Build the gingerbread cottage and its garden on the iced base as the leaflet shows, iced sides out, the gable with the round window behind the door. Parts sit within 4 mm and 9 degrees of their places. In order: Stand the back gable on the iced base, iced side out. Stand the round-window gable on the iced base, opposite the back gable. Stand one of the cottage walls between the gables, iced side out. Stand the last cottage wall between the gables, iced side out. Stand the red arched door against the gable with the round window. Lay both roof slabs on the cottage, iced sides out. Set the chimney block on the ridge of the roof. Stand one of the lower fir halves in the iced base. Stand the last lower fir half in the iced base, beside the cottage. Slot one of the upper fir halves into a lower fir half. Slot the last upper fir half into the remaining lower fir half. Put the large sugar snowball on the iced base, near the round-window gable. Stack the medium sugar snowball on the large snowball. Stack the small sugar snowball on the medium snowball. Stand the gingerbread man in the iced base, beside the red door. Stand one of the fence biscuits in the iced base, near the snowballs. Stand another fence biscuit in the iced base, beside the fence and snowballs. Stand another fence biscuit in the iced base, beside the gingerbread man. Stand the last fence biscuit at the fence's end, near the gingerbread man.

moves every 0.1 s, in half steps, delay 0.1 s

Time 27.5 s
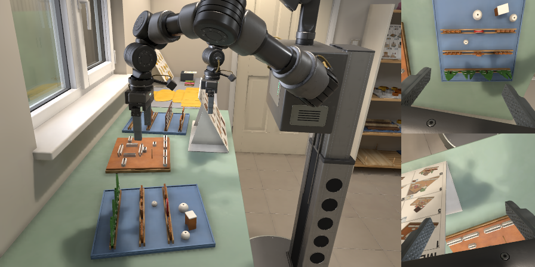C522 R515595566500600500494500400110e508507624 L461581464500600500494500400110e512498430

hold
R500496500 L500496500
R500484500e500484500 L500484500e500484500
R500466500e500466500 L500466500e500466500
R502452500e500452500 L502452500e500452500
R502444500e502446502 L502444500e502448502
R502444500e502448502 L502444500e502450502
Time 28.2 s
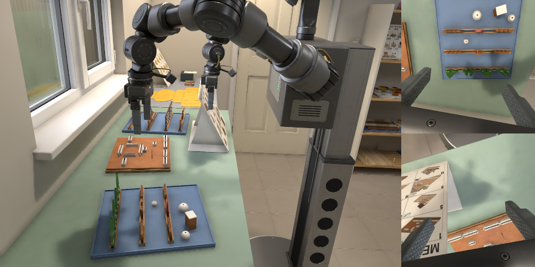C522 R515589566500600500494500400110e509501624 L461576464500600500494500400110e512492430

R500450500e502452500 L500450500e500454500
R500456500e500456500 L500456500e500456500
R498456500e500456500 L500456500e500456500
R500454500e500456500 L500454500e500454500
R500456500e500456500 L500454500e500456500
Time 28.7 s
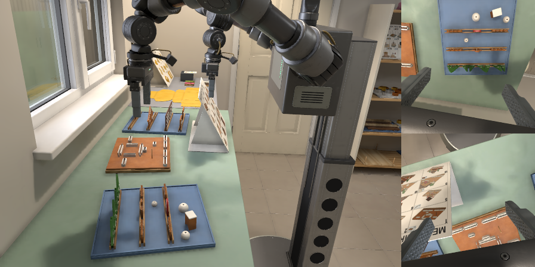C522 R515576566500600500494500400110e509489624 L461563464500600500494500400110e512480430

R502462500e498460498 L500462500e498460500
R500476500e496472496 L500476500e496468498
hold
L500500500
hold
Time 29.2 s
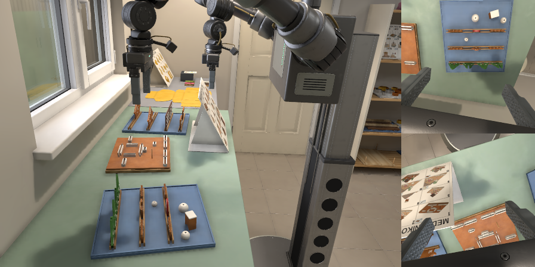C522 R515569566500600500494500400110e508481624 L462555464500600500494500400110e512472430

hold
hold
hold
B500500496
B500500489
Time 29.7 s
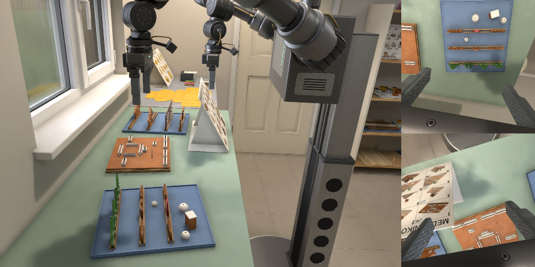C522 R515569566500600500494500400110e508481624 L462555464500600500494500400110e512472430

B500500480
R500500504 L500498504 B500500471
B500500462
B500500455
L499498504 B500500448
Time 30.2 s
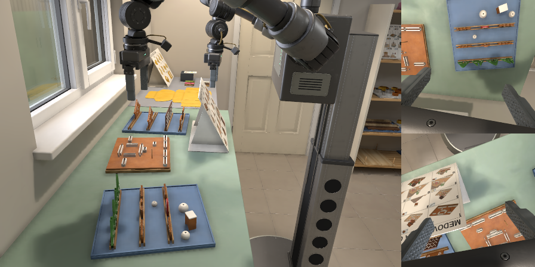C522 R518569574500600500485500401110e516481632 L456555476500600500485500401110e504472439

B500500441
R502498501 B500500435
B500500430
B500500426
B500500422
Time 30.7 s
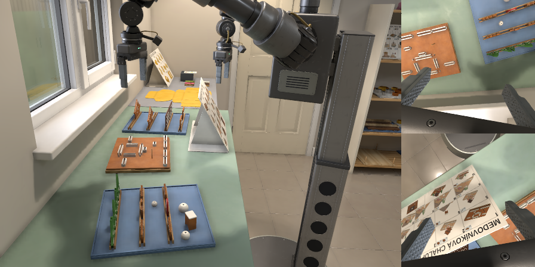C522 R529569593500600500464500407110e541481650 L447555512500600500464500407110e485472464

L501500502 B500500419
B500500416
B500500416
B500500415
B500500416
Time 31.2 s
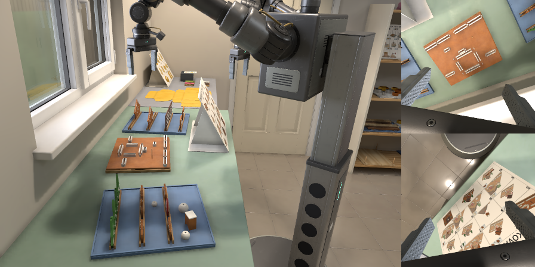C522 R550569613500600500438500422110e578481664 L447556560500600500438500422110e469472504

B500500419
R501500499 B500500422
B500500426
B500500429
B500500436
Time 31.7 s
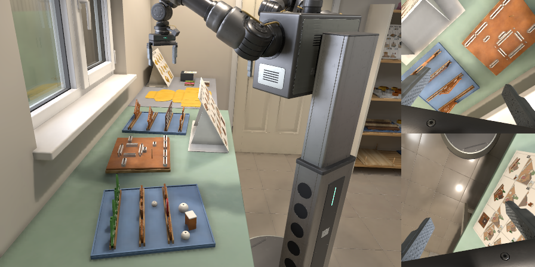C522 R576569626500600500417500444110e618481667 L462556606500600500417500444110e467472546

B500500440
L499498497 B500500448
B500500455
B500500463
R496500499 L499500497 B500500471
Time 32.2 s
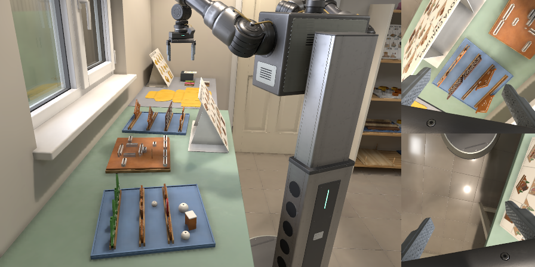C522 R596569630500600500407500462110e645481661 L481555635500600500407500462110e472472575

B500500479
L497500497 B500500488
B502500496
L497500497 B509500500
B521500501
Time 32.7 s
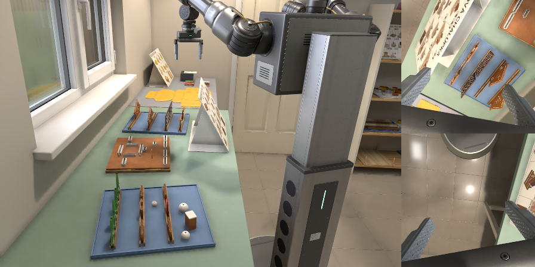C522 R603569631500600500405500469110e653481659 L488555643500600500405500469110e475472584

B534500500
R497504512 B545500500
B554500500
B561500500
B564500500
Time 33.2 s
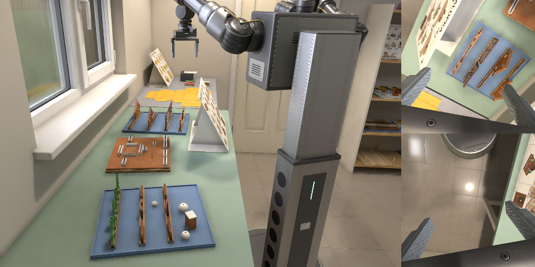C522 R596569649500600500405500469110e647481677 L481555661500600500405500469110e469472602

B564500500
B561500499
B556500499
B548500499
B540500500
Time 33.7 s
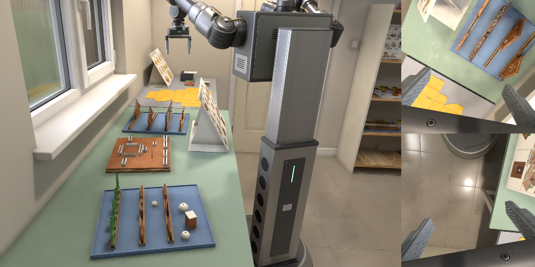C522 R586569681500600499405500469110e637481708 L471556693500600500405500469110e459472633

B527500500
B514500500
B504500505
B500500518
L500496492 B499500535
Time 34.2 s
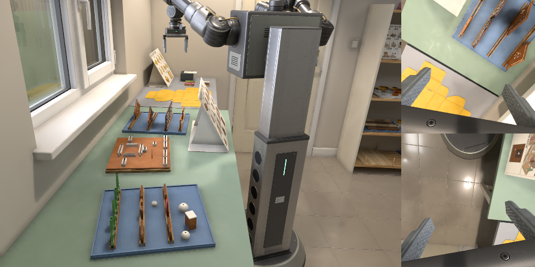C522 R582569693500600499405500469110e633481720 L467556705500600499405500468110e455472644

B500500550
R491500501 L492504499 B500500562
B500500568
L497500497 B500500568
B500500564
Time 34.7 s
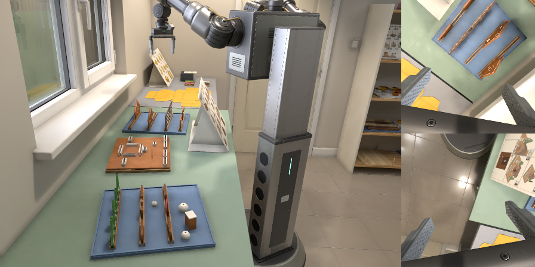C522 R563569690500600500413500451110e609481726 L448556680500600500413500451110e448472619

B499500554
B500500542
L504500505 B500500525
R502502504
L505500506
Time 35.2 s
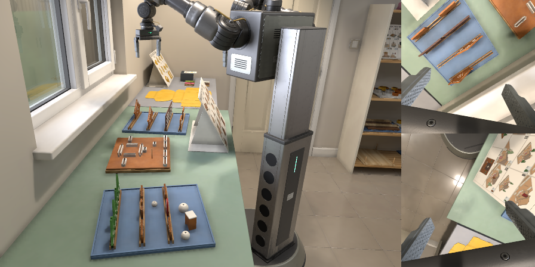C522 R547569683500600500423500437110e585481728 L436555653500600500423500437110e446472593

R506500502 L505498504
hold
hold
hold
hold
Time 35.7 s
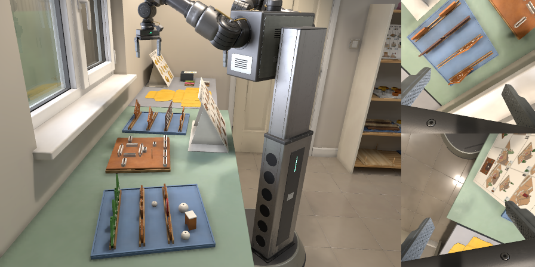C522 R548569684500600500423500437110e585481728 L436555654500600500423500437110e446472594

hold
hold
E504500
E516500
E530500
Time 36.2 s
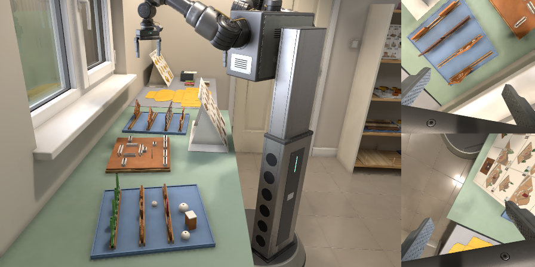C522 R548569684500600500423500437110e585481728 L436555654500600500423500437110e446472594

E532500
hold
hold
hold
hold
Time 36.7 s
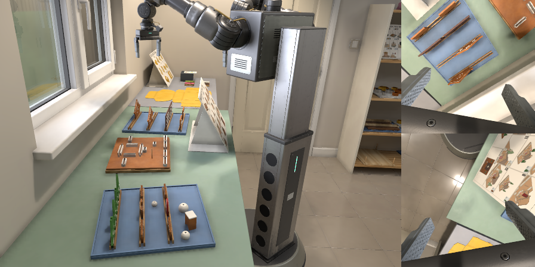C522 R548569684500600500423500437110e585481728 L436555654500600500423500437110e446472594

hold
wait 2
L492518514503510503494
L482538530508520506475
L476558541510526507500
L473568544513528507460e479554516
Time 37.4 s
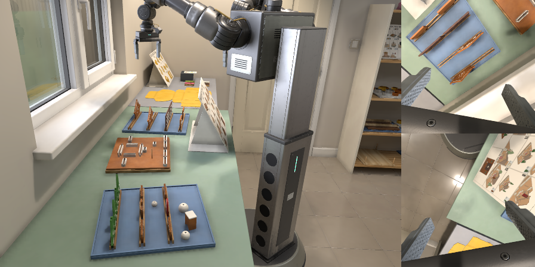C522 R548569684500600500423500437110e585481728 L435559656499600502419500442108e445474595

L473576544513528507472e477562514
L475578542513528507468e479562513
L477580542513528507500e479570513
L476582544514528506478
L475588545516528504500
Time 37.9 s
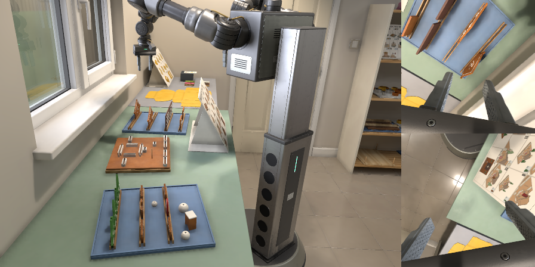C522 R548569684500600500423500437110e585481728 L428577667495599513407500463047e440488600

L475594545516530504493
L476600547516532504500
L473602547517532503500
L467600547517530503500
L460596542516526501500
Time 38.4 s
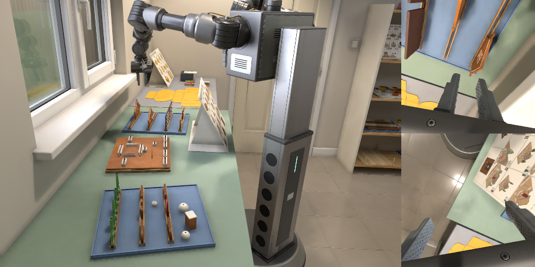C522 R548569684500600500423500437110e585481728 L422601678497597526401501488026e438507605

L458578531511520503500
L460556520507512501500
L473528510504506501500
L490510504
hold
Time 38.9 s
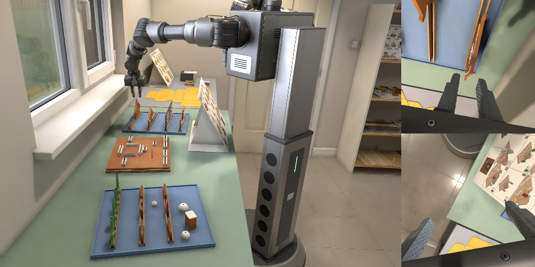C522 R548569684500600500423500437110e585481728 L413618685501594533400500503026e442523613

hold
hold
L499514501
L499530501501498499500
L500546500
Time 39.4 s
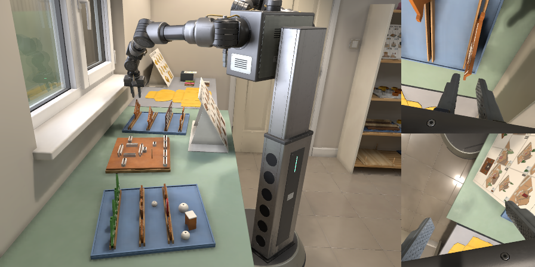C522 R548569684500600500423500437110e585481728 L412619685501594534400500503026e442524613

L500548500
L501542499
L500526500
L500510500
hold
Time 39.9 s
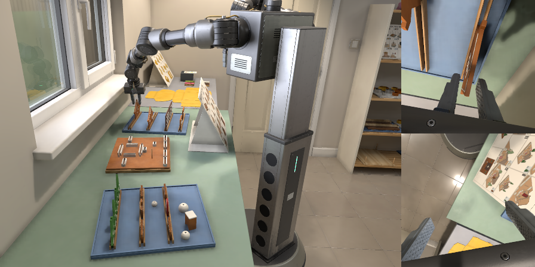C522 R548569684500600500423500437110e585481728 L412629685501594535400501502026e444532615

L500500500
L500500500500500500474
hold
hold
hold
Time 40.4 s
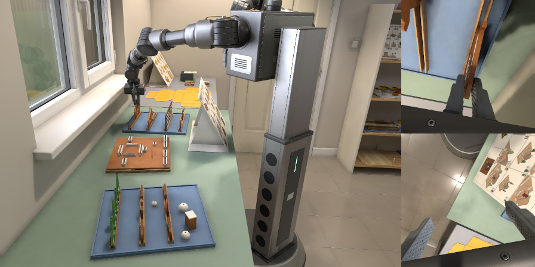C522 R548569684500600500423500437110e585481728 L412629685501594535400501502006e444533615

hold
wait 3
L500476500
L506450497500502500500
L530428487500508500500
L554422475500516500500
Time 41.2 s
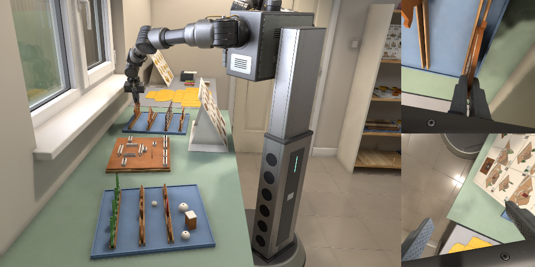C522 R548569684500600500423500437110e585481728 L413625685501594535400500503005e443529614

L568418460500526500500
L571418452500534500500e472420432
L568420443499540499500e480422438
L565424435499544499500e483436432
L561428425499552499500e483454424
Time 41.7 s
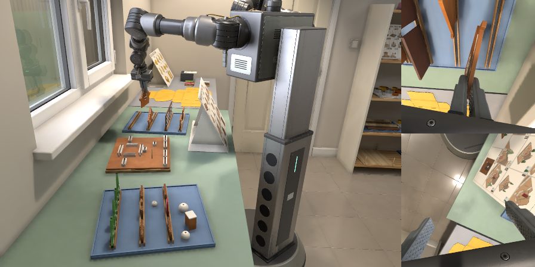C522 R548569684500600500423500437110e586482728 L428605676508594534403499525005e435511598

L559440415499558499500e487462425
L555460405499564499500
L552482400499570499500e491486435
L545502395499572499500e493500442
L538516397499572499500e494510452
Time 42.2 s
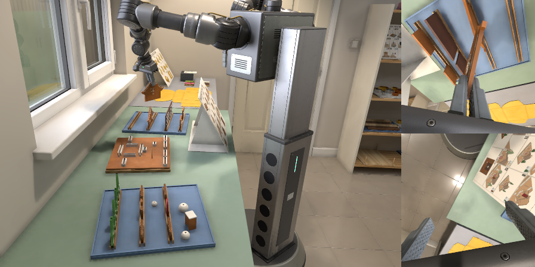C522 R548569684500600500423500437110e585481728 L442593655523594526427499569005e432502580

L527524397499572499500e494516455
L518526394499574499500e496516459
L510526394499572499500e497518463
L504526394497572500500e497518469
L500524395497570500500e497520466
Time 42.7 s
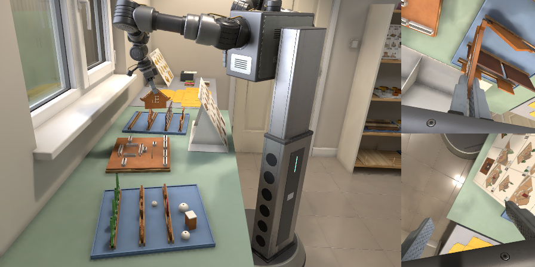C522 R548569684500600500423500437110e585482728 L448598629534594507481499598005e431505568

L496524397499572501500
L491524395500572500500
L486522398499570499500
L477524398499570499500
L469524398499572501500
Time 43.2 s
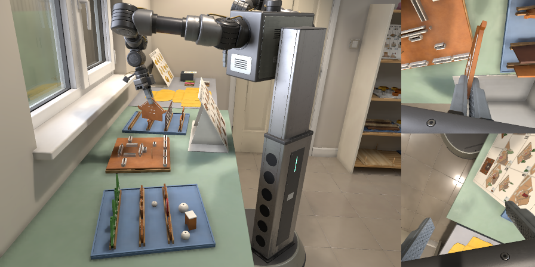C522 R548569684500600500423500437110e585481728 L446604603532594486540500592005e431508560

L459524400499572501500
L452522401500570500500e506502466
L442522402500570500500e506500460
L433524402500570500500
L425530414499566501500
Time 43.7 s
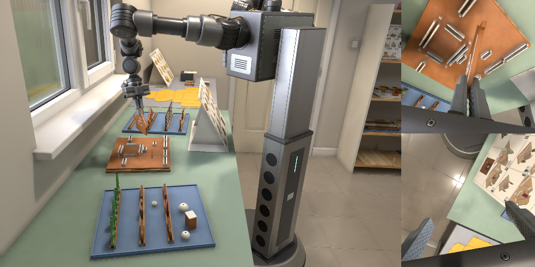C522 R548569684500600500423500437110e585481728 L436610578518594471586499552005e432509551

L422536425499556501500e507530459
L429538446500542503500e506536466
L443534466501526501500e504534482
L467522487
L487508499
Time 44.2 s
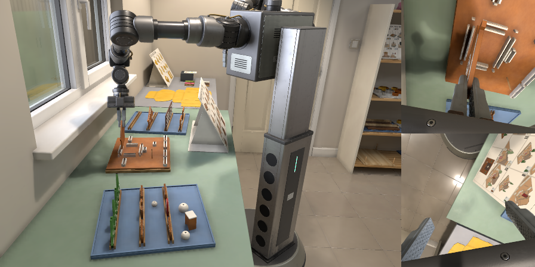C522 R548569684500600500423500437110e585481728 L419618562504594466599500512005e433515543

hold
hold
hold
L499508499
L499516499
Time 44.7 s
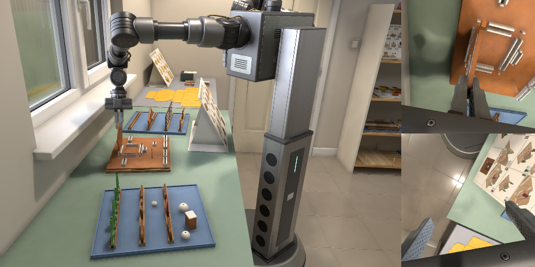C522 R548569684500600500423500437110e585481728 L417619561504594466599500511005e433516543

L500518500e499516504
L500514503e499516501
L501514501e499516501
L500516500
L500518500
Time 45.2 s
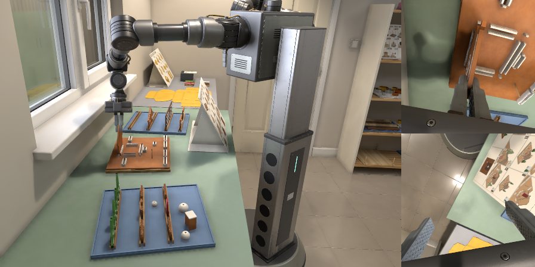C522 R548569684500600500423500437110e585482728 L417623561504594466599500511005e433519543

L500516500
hold
L501502501
hold
hold
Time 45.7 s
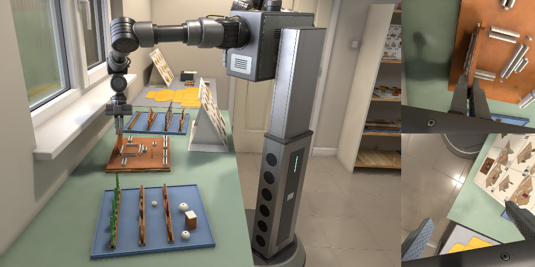C522 R548569684500600500423500437110e585481728 L417626561504594466599500511005e433520545

L500502500500500500535
hold
hold
hold
hold
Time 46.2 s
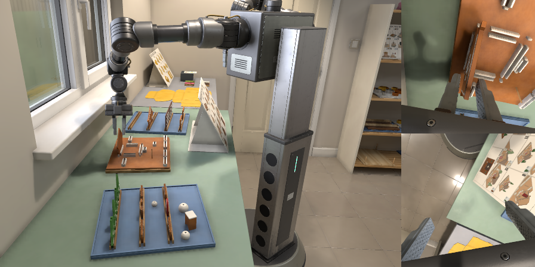C522 R548569684500600500423500437110e585481728 L417626561503594466599500511032e433520545

hold
L501488504
L500470511
L499444521
L499420530
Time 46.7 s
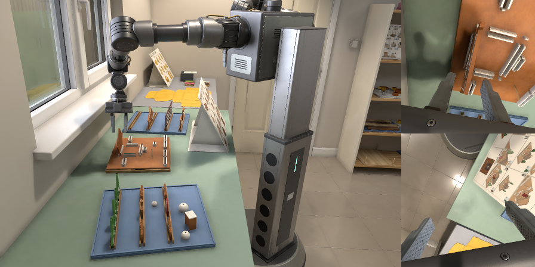C522 R548569684500600500423500437110e585481728 L417622563503594466599500511040e433519544

L509418551500502500500
L525438576499504499500e490466552
L535464600499504499496e486466588
L533480615499504499500e487462612
L527490617500504500493e493470617
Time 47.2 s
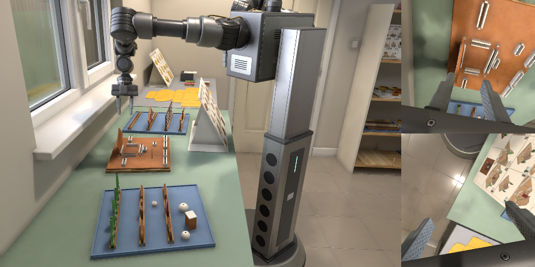C522 R548569684500600500423500437110e586482728 L422608580503594466600500508040e431511553

L526496616500506500500e499486617
L526502616500506500496
L525506619501506499500e513498620
L525510619501504499500e521494620
L524512617500504500500
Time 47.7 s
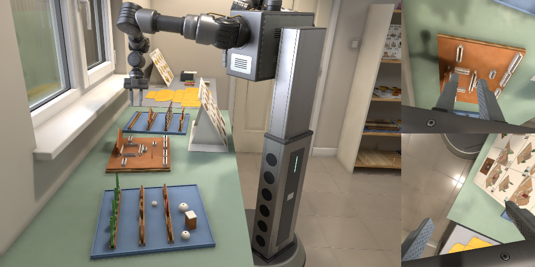C522 R548569684500600500423500437110e585481728 L428608609502594465600500504029e432507582

L525514616501506501497
L525518616
L525522616503506500500
L524526615500506500500
L520530602
